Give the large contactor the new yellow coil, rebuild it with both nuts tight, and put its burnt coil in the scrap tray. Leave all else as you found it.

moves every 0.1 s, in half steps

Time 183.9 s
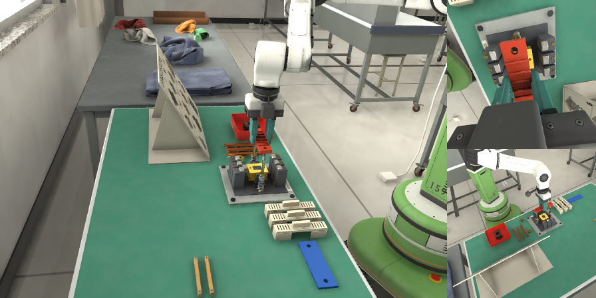C529 R531629487500600500401500485032e566536558

R500510500
R500508500
R500508500
R500510500
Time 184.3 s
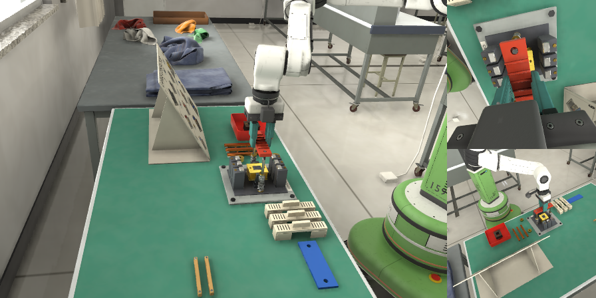C529 R531631487500600500401500485032e566537558

R500510502
R500510502
R500510500
R500510500e499502496
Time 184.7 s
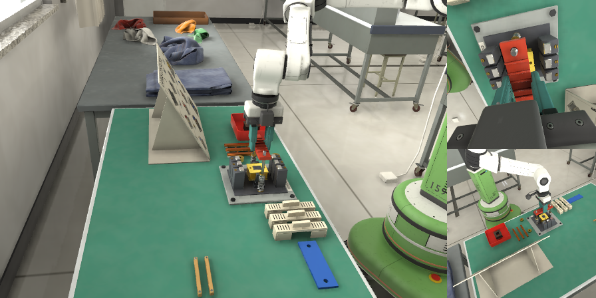C529 R531634487500600500401500485032e566539558

R500508500e499502496
R500508500e499504496
R502510500e499508496
R500508500e500504498
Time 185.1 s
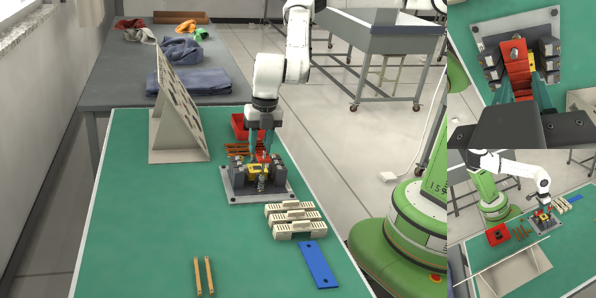C529 R531636487500600500401500485032e566540557

R500508500
R500508500
R502510500
R502510500
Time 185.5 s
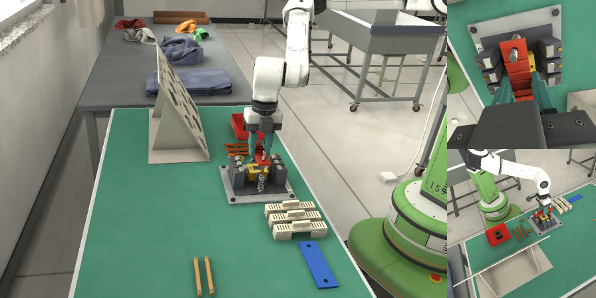C529 R531638487500600500401500485032e566542556

R500510500
R500510500
R500510500
R500508500
